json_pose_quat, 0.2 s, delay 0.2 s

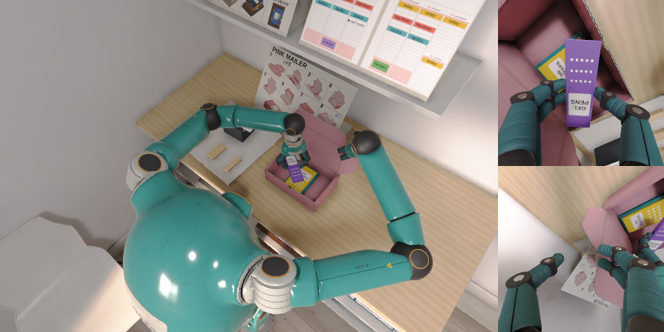R 574 -147 254, 48 25 -84, -76 60 -25, 50, tips 0 -34 145, 12 33 147, -12 33 147. L 476 37 104, -1 0 -100, -81 59 1, 37, tips 0 26 145, 12 -28 146, -12 -28 146. Base. Camera -91 -382 1190, 35 42 -84, 66 -74 -9
{"right": {"position": [0.574, -0.147, 0.254], "rotation": [0.280, -0.446, 0.850, 0.002], "gripper": 0.050, "thumb": [0.000, -0.034, 0.145], "index": [0.012, 0.033, 0.147], "middle": [-0.012, 0.033, 0.147]}, "left": {"position": [0.476, 0.037, 0.104], "rotation": [0.004, 0.453, -0.892, -0.001], "gripper": 0.037, "thumb": [0.000, 0.026, 0.145], "index": [0.012, -0.028, 0.146], "middle": [-0.012, -0.028, 0.146]}, "base": [0.000, 0.000, 0.000]}

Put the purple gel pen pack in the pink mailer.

{"right": {"rotation": [0.281, -0.446, 0.850, 0.002], "gripper": 0.051, "thumb": [0.000, -0.035, 0.145]}, "left": {"position": [0.491, 0.006, 0.097], "rotation": [0.003, 0.519, -0.855, -0.001], "gripper": 0.022, "thumb": [0.000, 0.015, 0.142], "index": [0.012, -0.020, 0.145], "middle": [-0.012, -0.020, 0.145]}}
